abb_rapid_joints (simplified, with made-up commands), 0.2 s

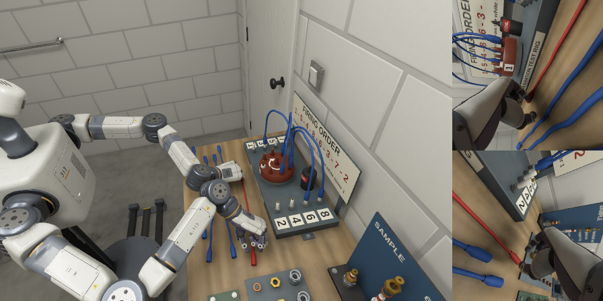R joints 71 42 -67 89 31 -97 38, 645 -339 870, -14 -48 -87, 98 -22 -4, 14, tips 15 26 124, 16 66 125, 7 44 74, -10 40 66, -22 39 59. L joints 81 -4 -93 66 27 -95 53, 666 -19 844, 17 60 -78, -98 12 -13, 15, tips 15 -26 124, 16 -67 125, 7 -44 74, -10 -40 66, -21 -39 60. Torso joints 582. Base. Camera 552 -660 1580, 11 74 -67, 97 -24 -10
T_ROB_R: MoveAbsJ [71.0,41.9,-67.0,89.0,30.9,-97.0,38.1], v10, fine, tool0;
T_ROB_R: g_MoveTo 13.6;
T_ROB_R: Set_thumb [15.3,26.4,124.0];
T_ROB_R: Set_index [15.6,66.1,124.9];
T_ROB_R: Set_middle [6.6,43.8,74.0];
T_ROB_R: Set_ring [-9.6,40.2,65.8];
T_ROB_R: Set_little [-21.6,38.8,59.2];
T_ROB_L: MoveAbsJ [81.1,-4.1,-93.4,65.5,27.0,-94.5,53.4], v10, fine, tool0;
T_ROB_L: g_MoveTo 14.5;
T_ROB_L: Set_thumb [14.9,-25.8,124.0];
T_ROB_L: Set_index [15.8,-67.1,125.1];
T_ROB_L: Set_middle [6.5,-43.6,74.0];
T_ROB_L: Set_ring [-10.0,-40.0,66.1];
T_ROB_L: Set_little [-21.4,-38.6,59.8];
Set_torso [581.9];
Set_base [0.0,0.0,0.0];

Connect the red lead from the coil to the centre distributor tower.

T_ROB_R: MoveAbsJ [71.0,41.9,-67.0,89.1,30.9,-96.9,38.1], v10, fine, tool0;
T_ROB_R: g_MoveTo 13.4;
T_ROB_R: Set_thumb [15.1,26.4,124.0];
T_ROB_R: Set_index [14.8,65.5,125.0];
T_ROB_R: Set_middle [6.5,44.1,73.3];
T_ROB_R: Set_ring [-9.7,40.4,65.8];
T_ROB_R: Set_little [-21.1,39.2,59.3];
T_ROB_L: MoveAbsJ [82.2,-3.9,-92.6,66.6,27.6,-95.7,52.3], v80, fine, tool0;
T_ROB_L: g_MoveTo 0.0;
T_ROB_L: Set_thumb [17.0,-47.4,118.0];
T_ROB_L: Set_index [18.3,-47.6,119.0];
T_ROB_L: Set_middle [6.5,-43.6,71.0];
T_ROB_L: Set_ring [-10.0,-40.0,63.1];
T_ROB_L: Set_little [-20.4,-38.7,57.2];
